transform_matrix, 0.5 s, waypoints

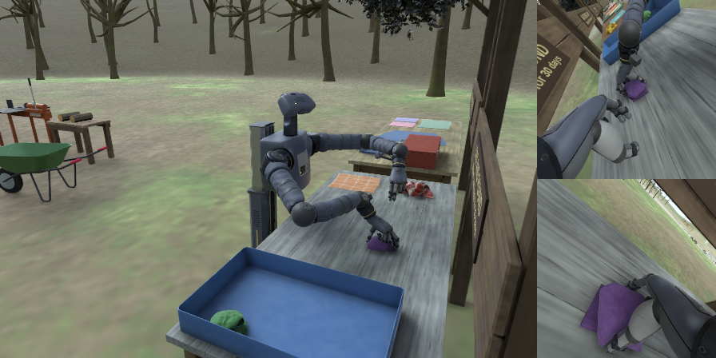R 553 -150 817, 1 0 -100, 100 -3 1, 96, tips 15 -12 123, 24 104 125, 6 106 125, -9 40 66, -22 39 60. L 546 80 951, 0 -2 -100, -14 99 -2, 44, tips 15 -17 124, 24 -76 125, 7 -77 125, -10 -40 66, -21 -40 59. Base. Camera 761 -1570 1616, -44 83 -34, 89 46 -2
right matrix: 0.030 0.999 0.013 0.553 1.000 -0.030 -0.001 -0.150 -0.001 0.014 -1.000 0.817; gripper: 0.096; thumb: 0.015 -0.012 0.123; index: 0.024 0.104 0.125; middle: 0.006 0.106 0.125; ring: -0.009 0.040 0.066; little: -0.022 0.039 0.060
left matrix: -0.990 -0.141 0.002 0.546 -0.141 0.990 -0.018 0.080 0.000 -0.018 -1.000 0.951; gripper: 0.044; thumb: 0.015 -0.017 0.124; index: 0.024 -0.076 0.125; middle: 0.007 -0.077 0.125; ring: -0.010 -0.040 0.066; little: -0.021 -0.040 0.059
base: 0.000 0.000 0.000

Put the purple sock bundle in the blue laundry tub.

right matrix: 0.030 0.999 0.014 0.553 1.000 -0.030 -0.001 -0.150 0.000 0.014 -1.000 0.812; gripper: 0.079; thumb: 0.015 0.006 0.125; index: 0.024 0.092 0.126; middle: 0.006 0.094 0.125; little: -0.021 0.039 0.060
left matrix: -0.990 -0.141 0.002 0.546 -0.141 0.990 -0.018 0.080 0.001 -0.018 -1.000 0.951; thumb: 0.015 -0.017 0.125
